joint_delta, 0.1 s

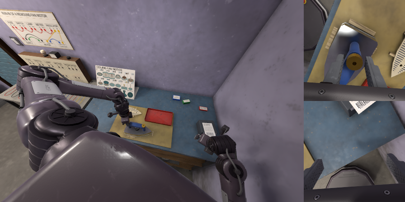R joints -5 12 -24 119 -14 -91 40, 433 -101 237, 34 0 -94, 0 -100 0, 110. L joints 53 85 -96 111 -50 -16 66, 297 400 143, 0 -1 -100, 69 73 0, 36. Torso joints 932. Head 36 51. Camera 115 47 837, 51 37 -78, 59 -81 0

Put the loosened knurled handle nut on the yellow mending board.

L494500505503501494214500 E500500
